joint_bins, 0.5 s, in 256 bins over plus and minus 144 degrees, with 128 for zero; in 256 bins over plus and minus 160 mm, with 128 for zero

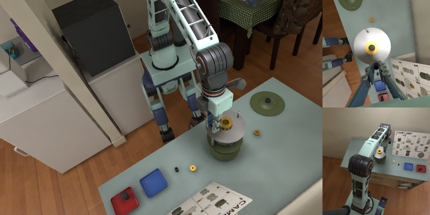R joints 1 24 1 87 -1 68 -100, 550 -5 1107, 1 -1 -100, 99 17 1, 15. Torso joints 394. Base. Camera 878 -192 1706, -63 7 -77, 34 92 -20

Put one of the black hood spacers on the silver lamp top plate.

128 129 128 130 128 125 128 22 128 128 128 128
